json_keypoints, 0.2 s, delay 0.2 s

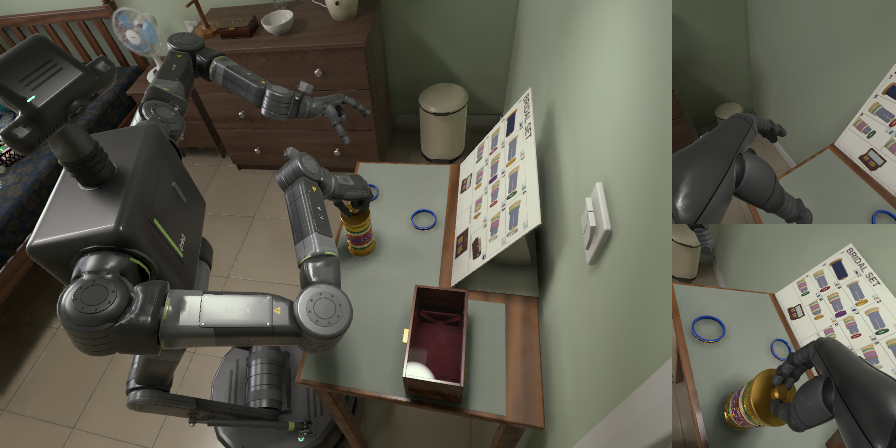R 400 129 148, 0 1 -100, 93 37 0, 14, tips 13 30 124, 24 58 125, 6 60 125, -10 43 56, -22 42 51. L 441 374 202, 58 -35 -74, -58 -81 -8, 95, tips 15 8 124, 24 -101 126, 6 -102 125, -10 -40 66, -21 -39 60. Camera 430 -557 915, -8 64 -76, 98 -9 -18
{"right": {"points": [399.6, 127.8, 268.2, 383.7, 122.9, 148.2, 415.4, 135.7, 148.3], "thumb": [12.9, 29.7, 124.1], "index": [24.3, 57.6, 125.2], "middle": [6.4, 60.2, 125.4], "ring": [-10.0, 43.2, 55.8], "little": [-21.9, 41.8, 51.0]}, "left": {"points": [371.8, 416.0, 290.8, 407.7, 328.1, 197.7, 474.5, 420.8, 206.4], "thumb": [14.9, 7.9, 124.3], "index": [24.3, -101.5, 125.6], "middle": [6.0, -101.7, 125.0], "ring": [-9.7, -39.8, 65.9], "little": [-21.4, -38.6, 59.8]}}

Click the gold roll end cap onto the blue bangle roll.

{"right": {"points": [397.7, 128.7, 273.1, 376.0, 120.6, 152.8, 422.0, 138.7, 153.4], "thumb": [13.7, 20.5, 124.2], "index": [25.1, 68.8, 124.9], "middle": [6.0, 69.6, 125.2], "ring": [-10.0, 41.2, 59.8], "little": [-20.9, 39.8, 53.0]}, "left": {"points": [371.7, 416.0, 290.8, 407.7, 328.3, 197.7, 474.2, 420.7, 206.5], "thumb": [15.0, 7.9, 124.5], "index": [24.2, -101.4, 125.7], "middle": [5.9, -101.8, 125.0], "ring": [-9.7, -39.8, 65.8], "little": [-21.2, -38.6, 59.9]}}
